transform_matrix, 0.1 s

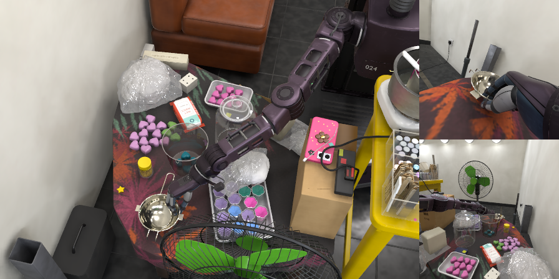R 669 -532 425, 44 -6 -90, 38 -89 24, 1, tips 12 32 105, 20 46 106, 5 45 106, -9 34 56, -18 33 50. Camera 1277 -303 1719, -56 -12 -82, -22 98 0
matrix: 0.814 0.382 0.438 0.669 0.448 -0.892 -0.055 -0.532 0.370 0.241 -0.897 0.425; gripper: 0.001; thumb: 0.012 0.032 0.105; index: 0.020 0.046 0.106; middle: 0.005 0.045 0.106; ring: -0.009 0.034 0.056; little: -0.018 0.033 0.050

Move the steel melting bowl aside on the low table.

matrix: 0.814 0.382 0.439 0.669 0.448 -0.892 -0.055 -0.532 0.370 0.241 -0.897 0.425; gripper: 0.000; thumb: 0.013 0.044 0.101; index: 0.019 0.044 0.104; middle: 0.005 0.042 0.104; ring: -0.009 0.034 0.053; little: -0.018 0.033 0.048
